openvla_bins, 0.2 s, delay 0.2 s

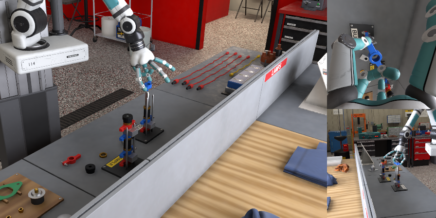R -55 -111 1563, 30 88 36, 12 34 -93, 125, tips 0 -49 147, 108 -35 132, 67 92 132, -29 40 149, 20 6 93. Camera 1670, 5 -89 -44

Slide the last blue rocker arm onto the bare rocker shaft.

127 136 132 128 130 129 178 128 128 128 128 128 128 128 128 128 128 128 128 128 128 128
